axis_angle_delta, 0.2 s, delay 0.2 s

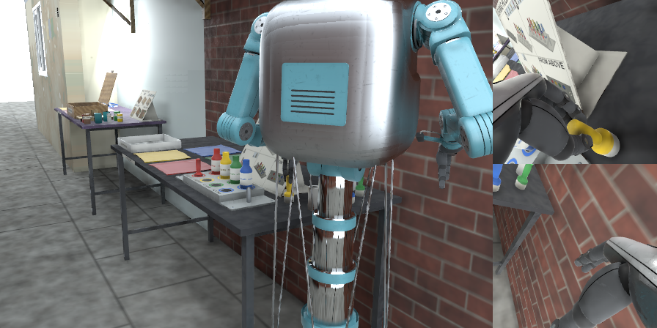R 250 -240 180, 0 0 -100, 98 18 0, 96, tips 15 -12 123, 21 106 124, 4 106 125. L 298 310 92, 0 0 -100, -76 -65 0, 15, tips 15 -29 124, 22 -59 126, 4 -59 125. Base. Camera -1187 -489 532, 81 54 -22, 56 -83 0

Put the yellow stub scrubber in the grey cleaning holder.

left position: -0.2 0.1 3.5; gripper: 0.0; thumb: 0.1 -0.7 -0.2; index: -0.1 0.6 -0.2; middle: 0.0 0.1 0.0
base: 0.0 0.0 0.0
